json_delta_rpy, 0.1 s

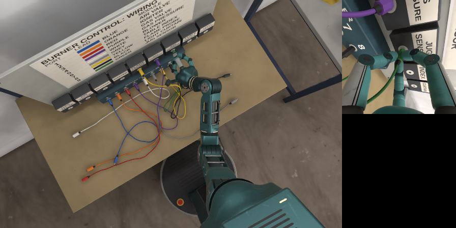R 596 -158 172, 94 -10 -32, 15 -72 68, 8, tips 0 -11 150, 13 7 151, -10 6 151. Base. Camera 269 62 1281, 11 -6 -99, -51 -86 0

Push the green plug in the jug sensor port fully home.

{"arm": {"position": {"x": 2.4, "y": 0.2, "z": -0.2}, "grip": 0.08}}
